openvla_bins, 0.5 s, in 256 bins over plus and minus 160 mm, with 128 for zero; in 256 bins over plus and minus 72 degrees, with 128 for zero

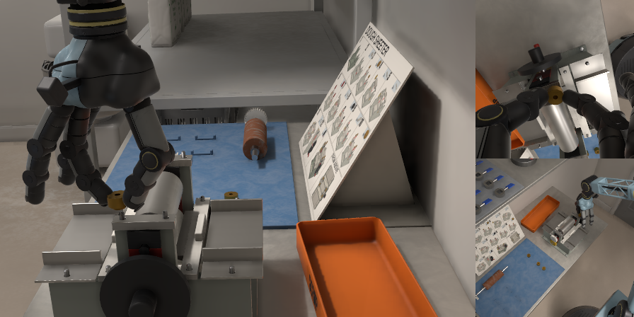R -135 34 774, 5 94 34, -90 -10 41, 17, tips 0 -20 175, 30 95 176, 0 20 177, -30 96 176. Camera 503, -4 -94 -35

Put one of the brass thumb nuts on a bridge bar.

129 134 130 128 128 128 4 128 128 128 128 128 128 128 128 128 128 128 128
